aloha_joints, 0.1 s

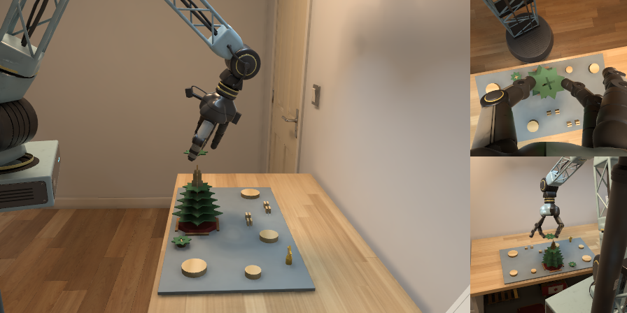R joints 31 25 26 110 0 71 -65, 550 -46 240, -38 23 -90, 51 86 1, 48, tips 0 -37 176, 30 106 171, 0 35 178, -30 106 171. Torso joints 553. Camera 265 -1040 529, 36 89 -29, 93 -37 3
[0.541, 0.444, 0.446, 1.916, 0.007, 1.236, -1.137, 0.32, 0.000, -0.037, 0.176, 0.030, 0.106, 0.171, 0.000, 0.035, 0.178, -0.030, 0.106, 0.171, 0.553]

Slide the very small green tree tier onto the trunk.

[0.568, 0.453, 0.412, 1.937, 0.039, 1.184, -1.087, 0.22, 0.000, -0.034, 0.175, 0.030, 0.106, 0.170, 0.000, 0.028, 0.177, -0.030, 0.106, 0.171, 0.553]
